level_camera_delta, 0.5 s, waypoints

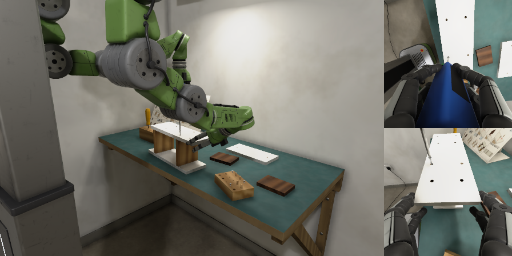R 49 359 997, -51 60 62, 77 0 63, 118, tips 19 -70 147, 18 65 147, -18 54 148, -18 -54 149. L -52 196 1053, 0 100 -1, 86 0 52, 17, tips 21 15 144, 18 -18 145, -18 -17 145, -18 17 145. Base. Camera 503, 0 28 96, 100 0 0

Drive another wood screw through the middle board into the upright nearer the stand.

R501501502500501500481t500533503i501451498m500461495r500539495 L498516500499501500486t497468480i498547468m500547466r497453467 B500500500
